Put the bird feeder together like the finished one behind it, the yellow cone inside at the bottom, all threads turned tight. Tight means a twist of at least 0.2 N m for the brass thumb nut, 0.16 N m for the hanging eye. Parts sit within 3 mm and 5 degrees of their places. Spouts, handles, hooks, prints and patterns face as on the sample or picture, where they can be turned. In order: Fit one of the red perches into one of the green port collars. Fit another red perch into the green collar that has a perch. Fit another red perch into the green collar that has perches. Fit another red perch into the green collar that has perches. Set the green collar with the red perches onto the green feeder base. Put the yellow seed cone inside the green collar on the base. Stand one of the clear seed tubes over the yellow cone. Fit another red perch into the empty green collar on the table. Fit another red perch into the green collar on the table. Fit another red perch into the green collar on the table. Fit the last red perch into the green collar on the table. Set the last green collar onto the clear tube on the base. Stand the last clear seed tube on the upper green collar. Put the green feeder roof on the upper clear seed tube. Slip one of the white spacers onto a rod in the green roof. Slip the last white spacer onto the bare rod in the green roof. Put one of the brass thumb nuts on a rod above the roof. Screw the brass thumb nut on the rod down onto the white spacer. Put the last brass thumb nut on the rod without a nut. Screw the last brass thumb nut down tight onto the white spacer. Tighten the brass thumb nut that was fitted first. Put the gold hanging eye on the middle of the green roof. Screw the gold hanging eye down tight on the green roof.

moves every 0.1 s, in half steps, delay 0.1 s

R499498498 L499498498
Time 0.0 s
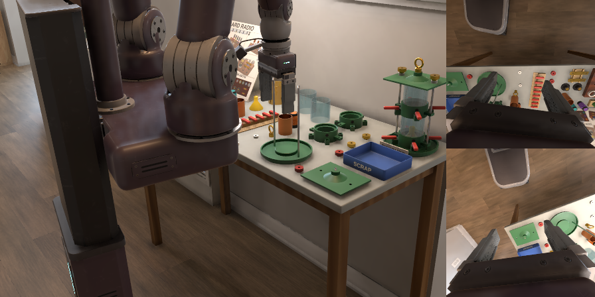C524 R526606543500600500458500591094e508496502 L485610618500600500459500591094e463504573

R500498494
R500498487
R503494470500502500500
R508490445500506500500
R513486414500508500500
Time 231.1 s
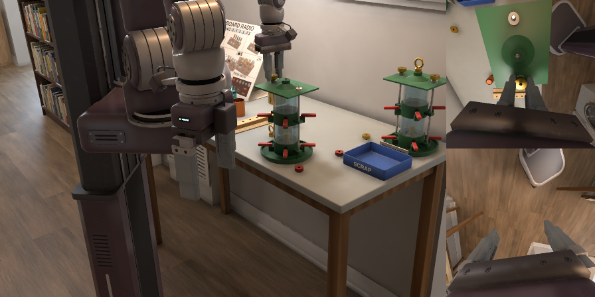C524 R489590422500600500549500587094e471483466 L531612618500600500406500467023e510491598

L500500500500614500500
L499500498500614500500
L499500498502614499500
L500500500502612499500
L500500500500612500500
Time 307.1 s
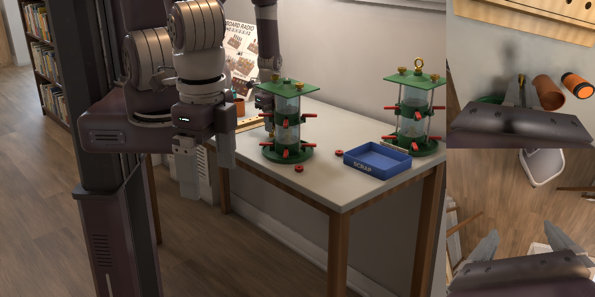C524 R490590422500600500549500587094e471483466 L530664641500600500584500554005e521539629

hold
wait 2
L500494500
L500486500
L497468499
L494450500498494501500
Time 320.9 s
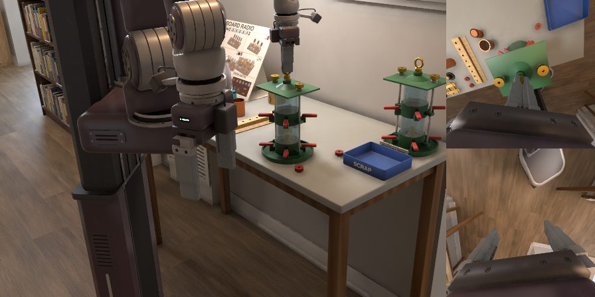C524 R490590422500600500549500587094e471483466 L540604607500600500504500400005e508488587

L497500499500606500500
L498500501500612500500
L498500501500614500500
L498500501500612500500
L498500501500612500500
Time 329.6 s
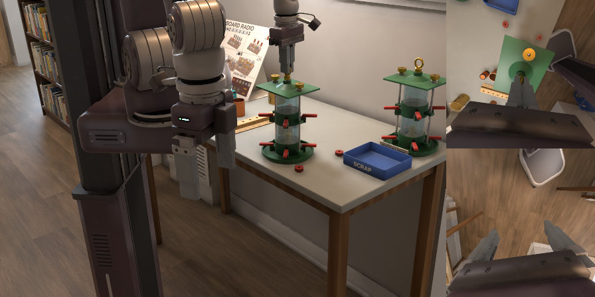C524 R490590422500600500549500587094e471483466 L540605607500600500421500439005e508488587

L499500498500540500500
L499500498500538500500
L499500498500538500500
L499500498500560500500
L499500498500590500500
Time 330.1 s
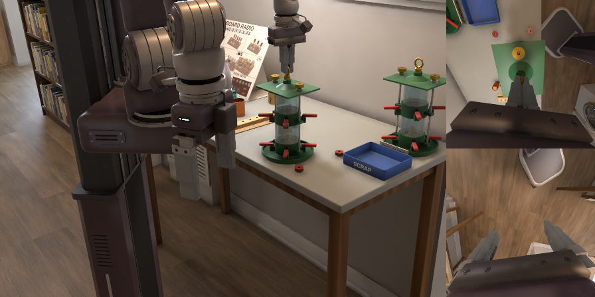C524 R489590422500600500549500587094e471483466 L540605607500600500404500472005e508488587

L499500498500606500500
L499500498500610500500
L499500498500612500500
L497500499500612500500
L497500499500612500500
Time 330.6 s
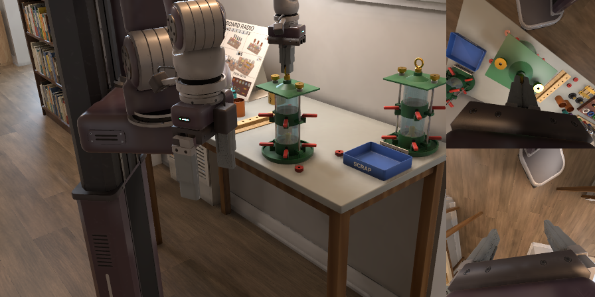C524 R490590422500600500549500587094e471483466 L540605607500600500420500561005e508488587

L497500499502614499500
L497500499500614500500
L497500499500612500500
L497500499500612500500
L497500499500612500500
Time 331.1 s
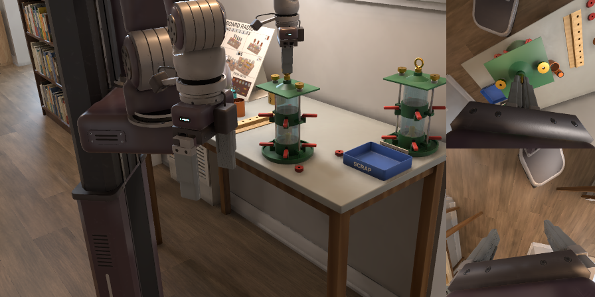C524 R490590422500600500549500587094e471483466 L540605606500600500512500599005e508488587

L497500499500612500500
L497500499500612500500
L497500499500614500500
L497500499500614500500
L497500499500612500500
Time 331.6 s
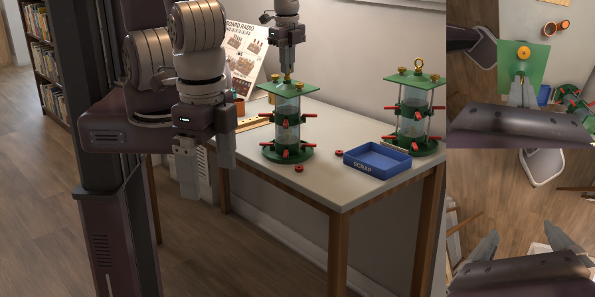C524 R490590422500600500549500587094e471483466 L540605606500600500592500540005e508488587

L497500499500612500500
L497500499500604500500
L497500499500592500500
L499500498500562500500
L499500498500526500500
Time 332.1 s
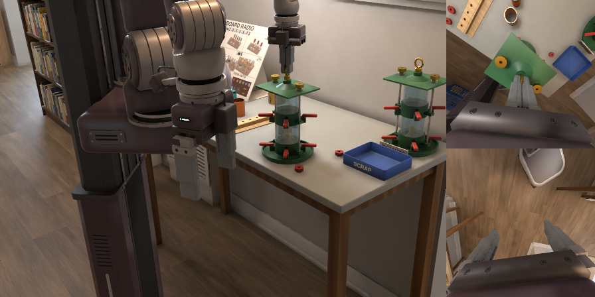C524 R490590422500600500549500587094e471483466 L539605606500600500585500447005e508488587

L499500498500506500500
hold
L499500498500500500537
hold
hold
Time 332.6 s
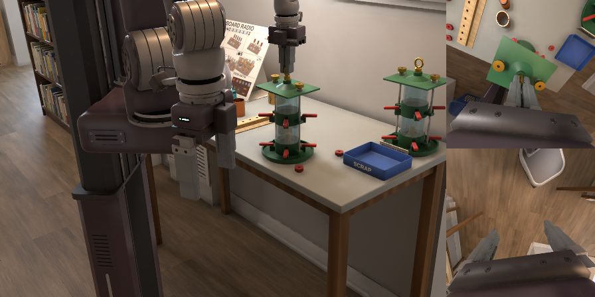C524 R490590422500600500549500587094e471483466 L539605606500600500578500437023e508488587

hold
L499498503500498500500
L499498503500474500500
L500500500500442500500
L500500500500414500500
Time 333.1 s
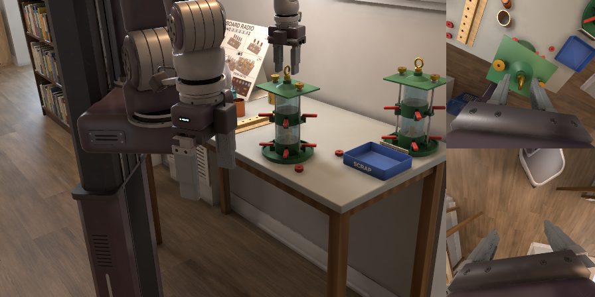C524 R490590422500600500549500587094e471483466 L539605606500600500582500443042e508488587

L500498500499396498500
L500498500499390498500
L499498498500388500500
L498500501500388500500
L500500500500388500500
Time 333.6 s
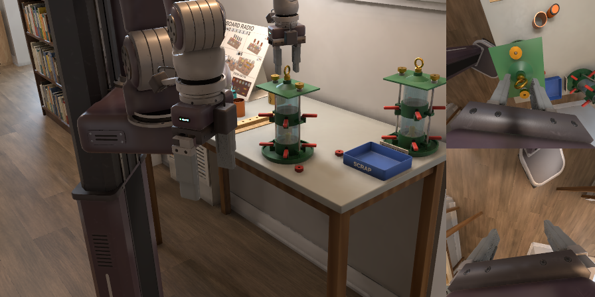C524 R489590422500600500549500587094e471483466 L539605606500600500595500531042e508488587

L500498500500386500500
L500498500500386500500
L498498501500388500500
L498500501500388500500
L500500500500388500500
